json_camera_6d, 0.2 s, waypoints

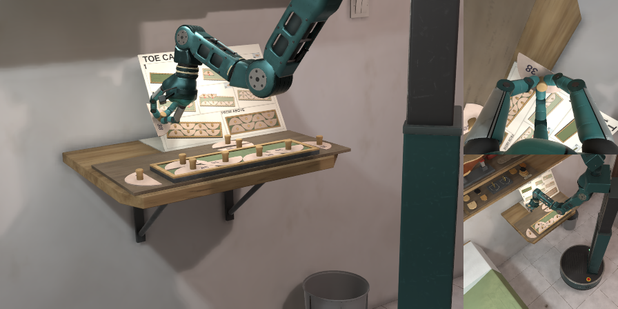R -189 -106 1779, -48 59 65, -38 -80 45, 9, tips 0 -12 152, 13 7 151, -10 6 152. Base. Camera 459, -3 -97 -26
{"arm": {"position": [-0.189, -0.106, 1.779], "rotation": [-0.789, 0.029, -0.614, -0.383, -0.805, 0.454], "gripper": 0.009, "thumb": [0.000, -0.012, 0.152], "index": [0.013, 0.007, 0.151], "middle": [-0.010, 0.006, 0.152]}, "base": [0.000, 0.000, 0.000]}

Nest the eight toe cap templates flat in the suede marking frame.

{"arm": {"position": [-0.148, -0.087, 1.743], "rotation": [-0.906, -0.354, -0.233, 0.049, -0.634, 0.772], "gripper": 0.026, "thumb": [0.000, 0.015, 0.134], "index": [-0.021, -0.011, 0.124], "middle": [0.022, -0.013, 0.124]}, "base": [0.000, 0.000, -0.001]}
